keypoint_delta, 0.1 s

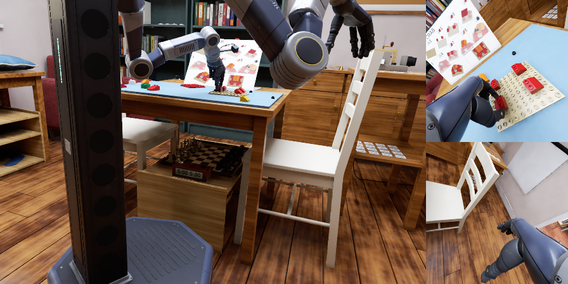R 359 -18 844, 0 100 0, 91 0 42, 96, tips 15 -12 123, 21 106 124, 4 106 125, -13 107 122, -28 104 102. L 34 152 1343, 0 100 0, -31 0 -95, 12, tips 15 -29 124, 15 -68 125, 6 -45 63, -10 -43 56, -22 -42 51. Base. Camera 912, 2 30 96, 100 -5 0

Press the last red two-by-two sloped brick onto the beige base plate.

R500500500 L500509500503499511496499487t506460480i508542478m500500500r500500500l500500500 B500500500
